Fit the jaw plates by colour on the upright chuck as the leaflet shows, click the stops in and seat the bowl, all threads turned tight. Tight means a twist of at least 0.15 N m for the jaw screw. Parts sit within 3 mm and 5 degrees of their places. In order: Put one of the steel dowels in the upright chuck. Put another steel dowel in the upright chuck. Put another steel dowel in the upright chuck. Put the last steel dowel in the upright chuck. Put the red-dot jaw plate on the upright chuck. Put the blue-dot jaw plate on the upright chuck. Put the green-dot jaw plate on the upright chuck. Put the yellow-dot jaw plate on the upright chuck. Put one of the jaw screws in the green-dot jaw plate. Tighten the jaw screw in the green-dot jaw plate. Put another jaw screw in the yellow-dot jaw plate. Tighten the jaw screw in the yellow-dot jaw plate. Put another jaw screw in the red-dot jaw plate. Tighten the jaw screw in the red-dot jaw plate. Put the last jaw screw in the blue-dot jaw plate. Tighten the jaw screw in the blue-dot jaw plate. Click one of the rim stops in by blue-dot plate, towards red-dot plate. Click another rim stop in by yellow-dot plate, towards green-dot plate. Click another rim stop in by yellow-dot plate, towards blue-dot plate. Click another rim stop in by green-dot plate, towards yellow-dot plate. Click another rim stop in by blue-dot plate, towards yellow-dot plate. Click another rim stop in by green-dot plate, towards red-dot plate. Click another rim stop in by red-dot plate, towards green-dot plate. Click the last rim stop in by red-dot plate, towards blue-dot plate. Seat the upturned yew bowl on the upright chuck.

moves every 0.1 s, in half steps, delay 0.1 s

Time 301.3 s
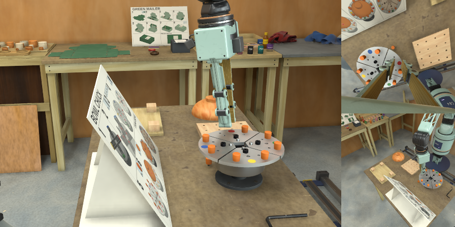C520 R535592502517598494539499592032e619457547

R433514507486500476500
R438512507486502476500
R446518504488502477500
R450524504489500480500
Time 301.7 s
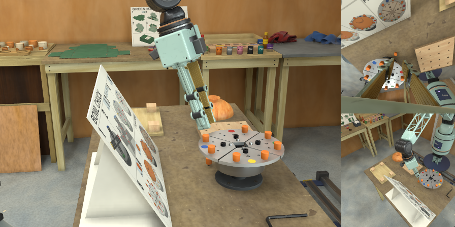C520 R521593503534593486539499592032e600481550

R469534497489500480500
R490546493489500480500
R511558490488502477500
R529564484487502475500
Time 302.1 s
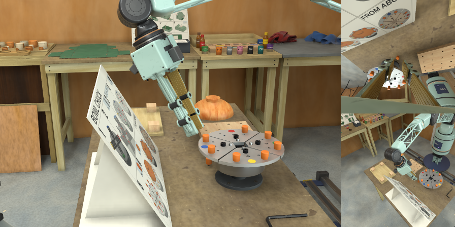C520 R514599503546587481539499592032e587506551

R533558484488500477500
R530546487492500483500
R521528492495500491500
R513516495
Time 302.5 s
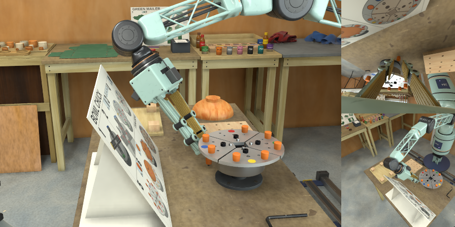C520 R519610500558578476539500592032e582520552

R505506498
hold
hold
hold
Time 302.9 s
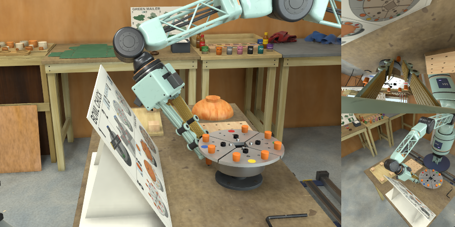C520 R521612500559577475539500592032e582520552

R508510497
R514520493
R517522492
R511516496
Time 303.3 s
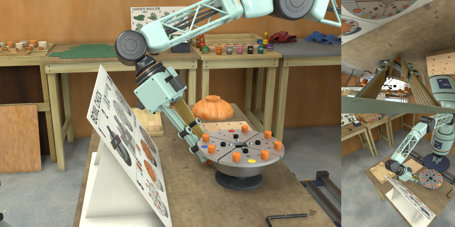C520 R523615499559577475540500592032e583519551

R505508498500500500500
R503504499
R501502498500500500468
hold
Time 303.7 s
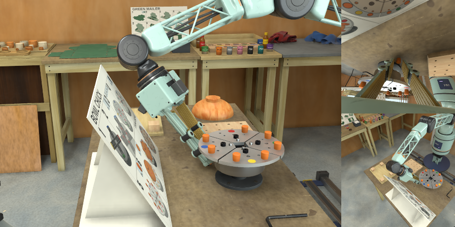C520 R524617498559576475540500592032e583519551

R500500500
hold
hold
hold
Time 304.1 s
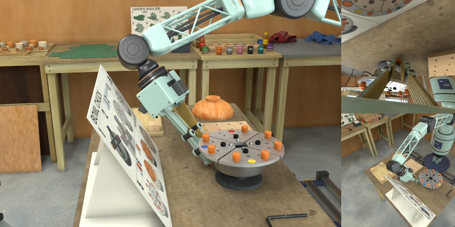C520 R524617498559577474540500592016e583518551

R497496501
R489484506
R478470510
R465452515
R459440519
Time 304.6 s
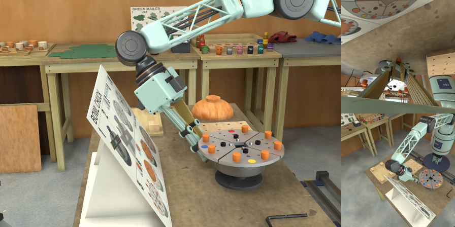C520 R522614499559577475540500592016e583519551

R470434517
R493432510
R520436500
R538438493
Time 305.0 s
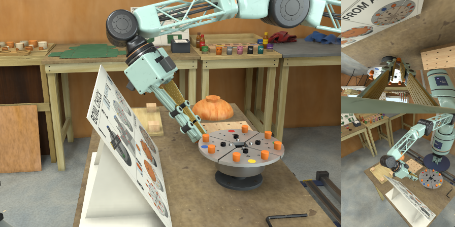C520 R516600502558577475540500592016e581524553

R551438490
R553438489
R549448489
R539468491502500501500
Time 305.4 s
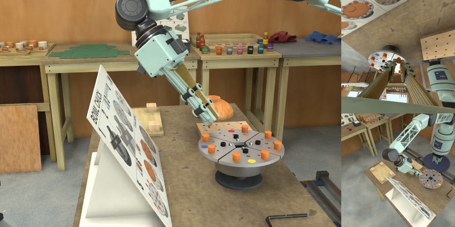C520 R525588501559576474540501592016e587503553

R525498494
R512526497
R503538497
R502534501
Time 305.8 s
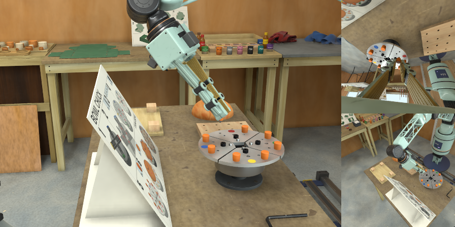C520 R531586499559577474540500592016e592494553

R500520500
hold
hold
hold
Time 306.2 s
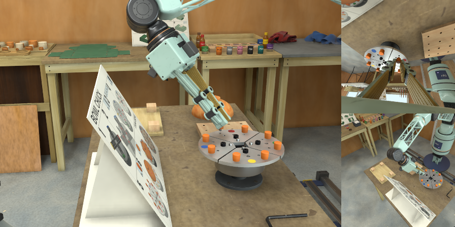C520 R531591499559576474540500592016e591496552

hold
R499502502
R499506502
R499508502
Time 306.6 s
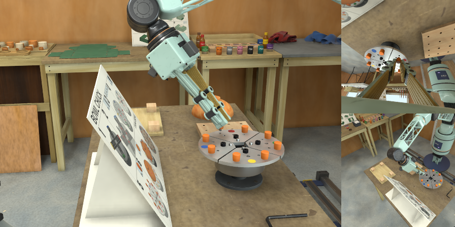C520 R531591499559577474540500592016e591496552

R500510500
R500508500
R500506500
R500506500
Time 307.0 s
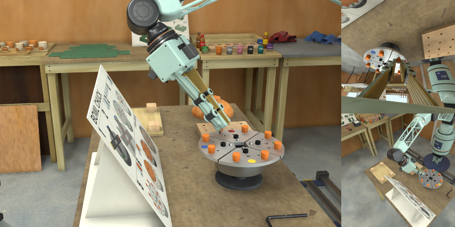C520 R531593499559576474540500592016e591497552

R500510500
R500512500
R500512500
R500514500
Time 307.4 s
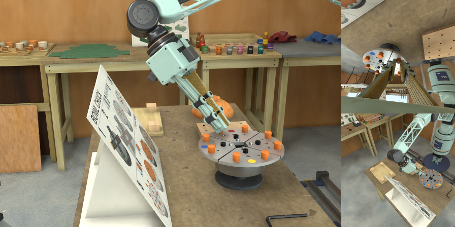C520 R531595499559576474540500592016e590498552

R500518500
R500522500
R500502500
R500498500
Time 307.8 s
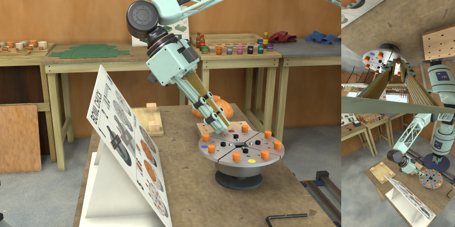C520 R531595499559576474540500592016e590498552

hold
hold
hold
hold
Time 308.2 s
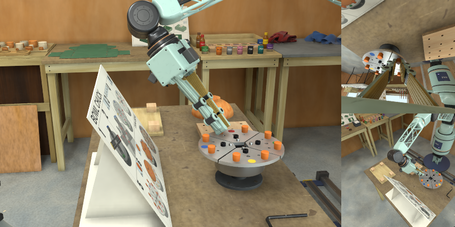C520 R531596499559576474540500592016e590497552

R500494500
hold
R500492500
hold
hold
R500500500
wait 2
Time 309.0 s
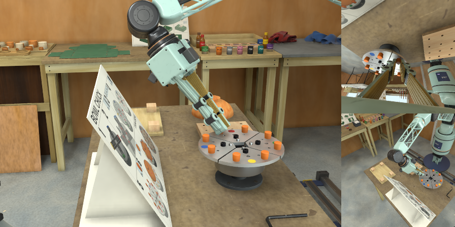C520 R531596499559577474540500592016e590497552

hold
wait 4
R500500500500500500510
hold
hold
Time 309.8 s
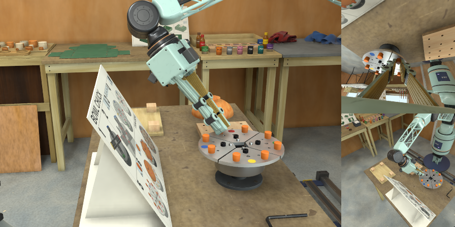C520 R531595499559577474540500592020e590497552

hold
R500496500
R501478503
R501460507501498503500
R501456522502496505500
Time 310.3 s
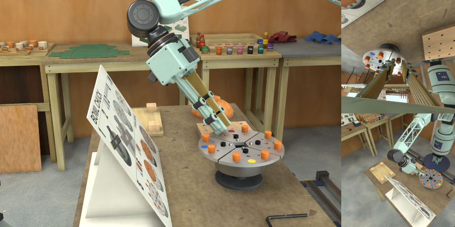C520 R531594499559576474540500592026e591497552

R502470540504494506500
R504488565505492509500
R506502584505490513540
R505508601505486518540
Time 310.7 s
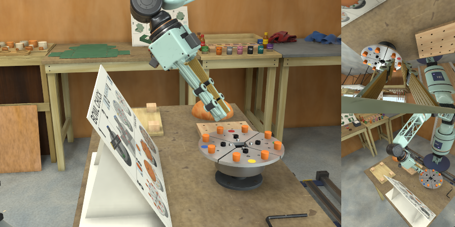C520 R532588507556580478537500593026e594488556

R505508612508484521540
R506508613510482522540
R508508613511482525536
R506510613511480525500
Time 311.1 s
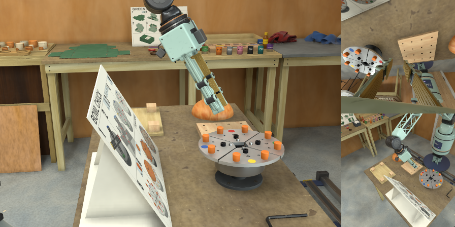C520 R533590529548587485527502596050e600474565

R506508613510480526500
R506510613508480526500
R508508613508480526500
R508510613507482527500
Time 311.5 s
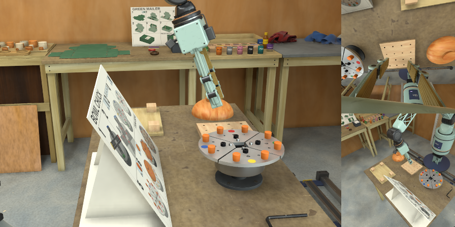C520 R534592552534594493515502599072e609459574

R509510612506482527500
R508510613506482525500
R505510612505482524500
R505510610504484521500
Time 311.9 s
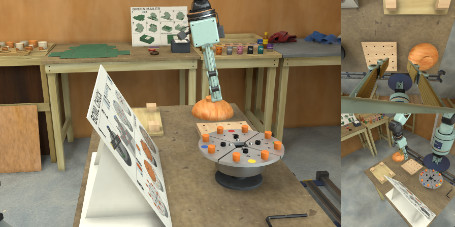C520 R536595575518598498502502600072e619447585

R506510608504486521500
R506510595503490517500
R507508578503492512500
R501512555503494508500
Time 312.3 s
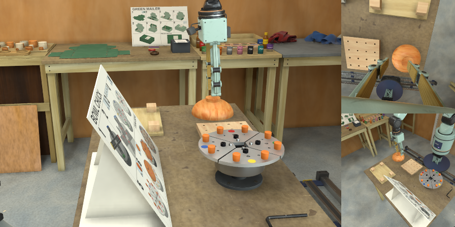C520 R537597597505600499492502600072e626440596

R501516536502496505500
R500518515503498503500
R500514504
hold
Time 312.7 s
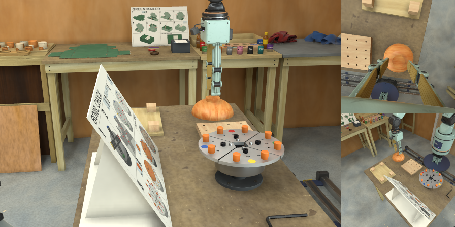C520 R538600605500600499489501599072e627439600

hold
hold
hold
R499514502
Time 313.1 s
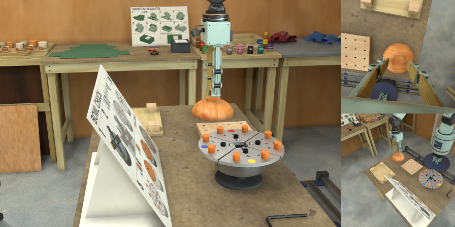C520 R538601605500600500489500599072e627439600

R499526502
R499530502
R500522500
R500512500
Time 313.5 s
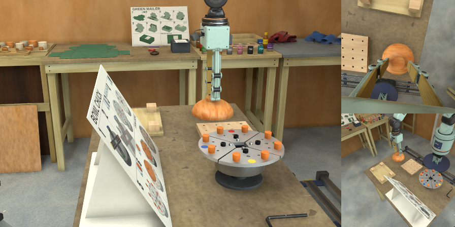C520 R537605605500600500489500599072e625441600

R500508500
hold
R500502500500500500460
R500502500500500500460
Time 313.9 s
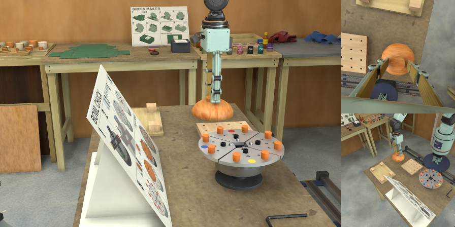C520 R538607605500600500489500599072e624442600

R500500500500500500460
R500500500500500500460
R500500500500500500460
R500500500500500500490
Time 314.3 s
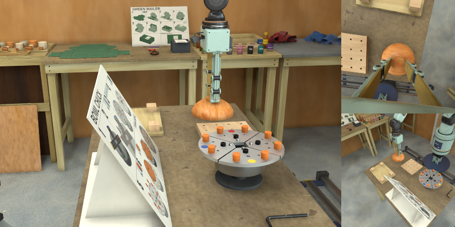C520 R538607605500600500489500599053e624442600

R500498500500500500490
R500484500500500500490
R500466496
R500458480
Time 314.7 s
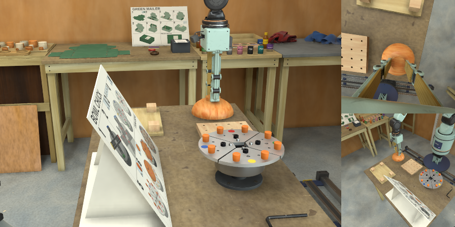C520 R538605605500600500489500599052e624442600

R501460463
R502468442
R503472425
R503472409
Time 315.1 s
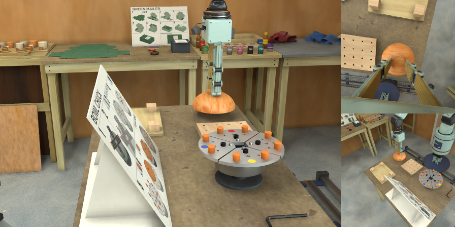C520 R538598596500600500489500599052e629438596

R503468401
R503464396
R502468393
R504466394
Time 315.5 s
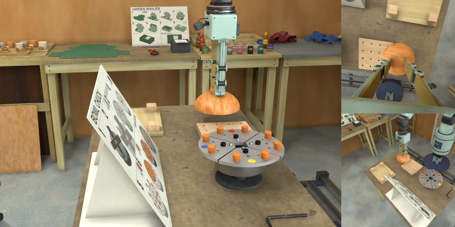C520 R539591576500600501489499599052e632435585

R502466393
R504466394
R502466393
R504466394
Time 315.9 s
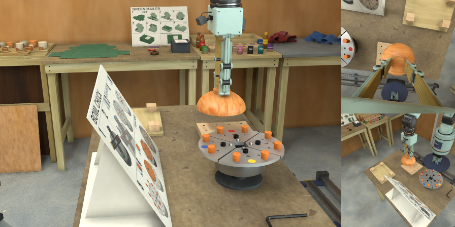C520 R540584554500600501489499599052e635434574

R504466394
R504468394
R503466392
R503466392
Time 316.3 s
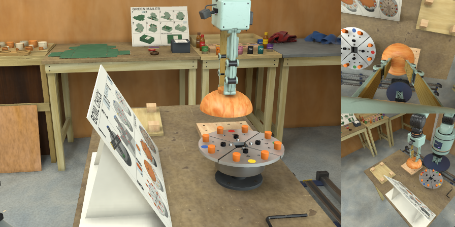C520 R541577532500600501489499599052e638434564

R504466394
R504468394
R504468394
R504468394
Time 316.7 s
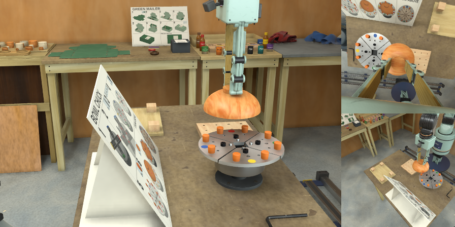C520 R542570510500600501489499599052e639436553

R503470396
R502480402
R502494413
R502520433
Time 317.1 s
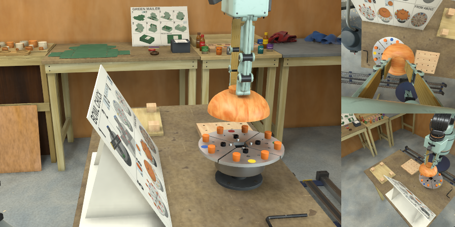C520 R542565489500600501489499599052e640439543

R501538450
R501548470
R500546485
R502536496
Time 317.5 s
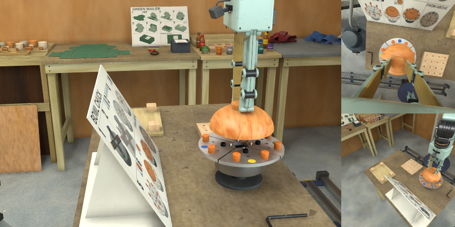C520 R543573480501600501489499599052e637445536

R500524500
R499512502
hold
R500500500
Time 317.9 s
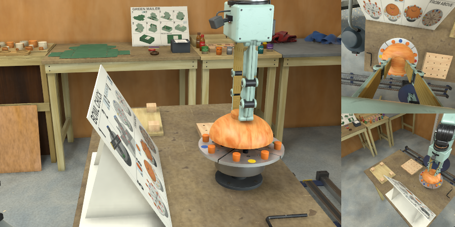C520 R543577480500600500489500599052e636446535

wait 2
R500502500
R500504500
R500508500
R502506501
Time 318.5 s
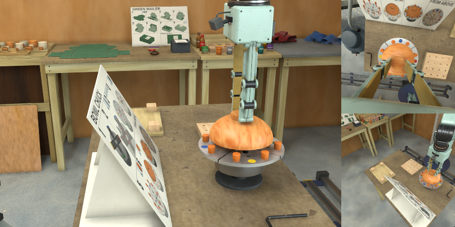C520 R543578480500600500489500599052e636446535

R500506500
R500506500
R500510500
R500512500
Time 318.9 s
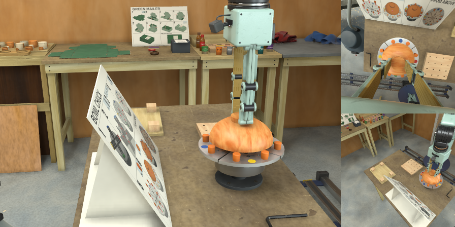C520 R543580480500600500489500599052e635447535

R500510500
R500510500
R500510500
R500510500
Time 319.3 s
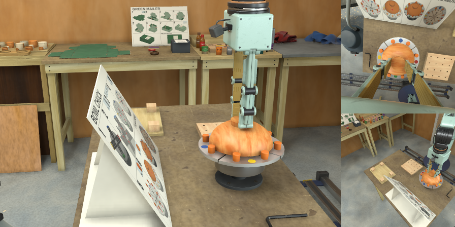C520 R543582480500600500489500599052e634447534

R500510500
R502510501
R500500500
hold
hold
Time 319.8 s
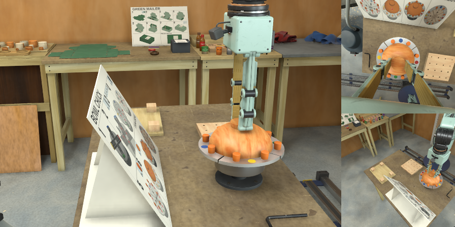C520 R543583480500600500489500599052e634448534

hold
hold
hold
R500500500500500500522
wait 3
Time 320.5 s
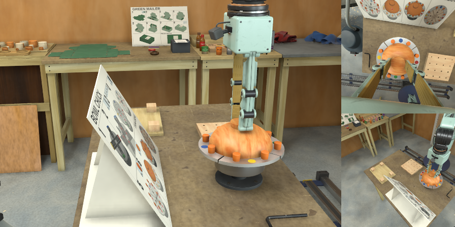C520 R543583480500600500489500599063e634448534

hold
hold
R500496500
R500480500
R500462500
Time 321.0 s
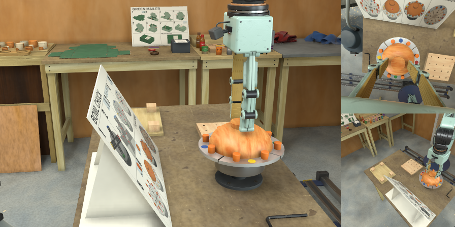C520 R543583480500600500489500599074e634448534

R500440500
R498428499
R500414500
R500410500
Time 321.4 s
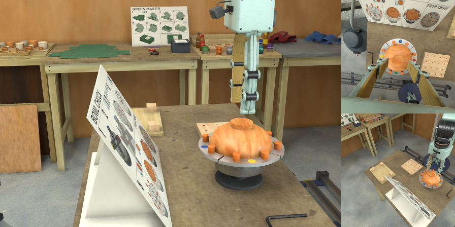C520 R543570480500600500489500599074e637444536

R500416500
R500432500
R500452500
R498466499
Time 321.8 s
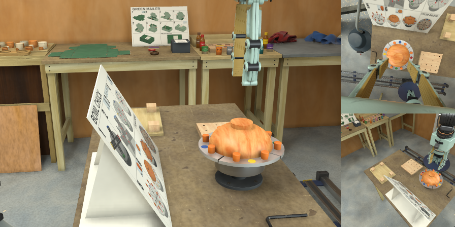C520 R543554480500600500489500599074e641440538

R500484500
hold
hold
hold
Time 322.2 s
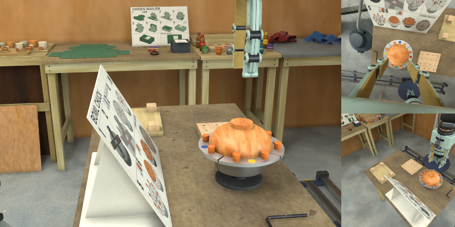C520 R543551480500600500489500599074e642440539

hold
hold
hold
hold
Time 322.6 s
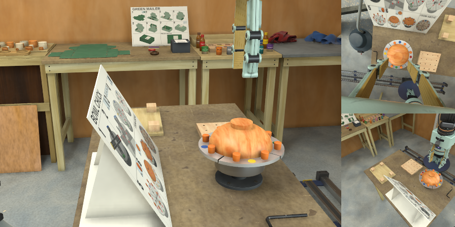C520 R543551480500600500489500599074e641440539

hold
hold
hold
